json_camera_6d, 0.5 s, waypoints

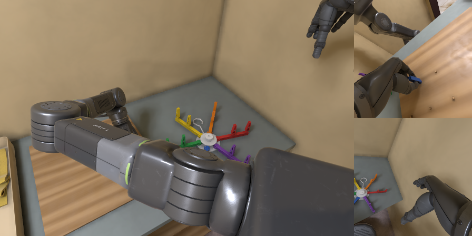R 338 -186 551, -3 73 69, 33 -64 69, 96, tips 15 -12 123, 21 106 124, 4 106 125, -13 107 122, -28 104 102. L -188 143 845, -3 72 69, -52 -60 61, 1, tips 15 -34 124, 16 -57 125, 6 -43 73, -10 -41 64, -21 -40 58. Base. Camera 741, 4 -72 -69
{"right": {"position": [0.338, -0.186, 0.551], "rotation": [-0.944, -0.250, 0.217, 0.329, -0.641, 0.693], "gripper": 0.096, "thumb": [0.015, -0.012, 0.123], "index": [0.021, 0.106, 0.124], "middle": [0.004, 0.106, 0.125], "ring": [-0.013, 0.107, 0.122], "little": [-0.028, 0.104, 0.102]}, "left": {"position": [-0.188, 0.143, 0.845], "rotation": [-0.855, 0.338, -0.394, -0.518, -0.605, 0.605], "gripper": 0.001, "thumb": [0.015, -0.034, 0.124], "index": [0.016, -0.057, 0.125], "middle": [0.006, -0.043, 0.073], "ring": [-0.010, -0.041, 0.064], "little": [-0.021, -0.040, 0.058]}, "base": [0.000, 0.000, 0.000]}

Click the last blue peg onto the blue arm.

{"right": {"position": [0.338, -0.186, 0.552], "rotation": [-0.944, -0.250, 0.217, 0.329, -0.641, 0.693], "gripper": 0.096, "thumb": [0.015, -0.012, 0.123], "index": [0.021, 0.106, 0.124], "middle": [0.004, 0.106, 0.125], "ring": [-0.013, 0.107, 0.122], "little": [-0.028, 0.104, 0.102]}, "left": {"position": [-0.143, 0.132, 0.822], "rotation": [-0.783, 0.410, -0.467, -0.621, -0.557, 0.552], "gripper": 0.000, "thumb": [0.016, -0.047, 0.121], "index": [0.018, -0.045, 0.122], "middle": [0.006, -0.043, 0.067], "ring": [-0.010, -0.041, 0.059], "little": [-0.020, -0.041, 0.054]}, "base": [0.000, 0.000, 0.000]}
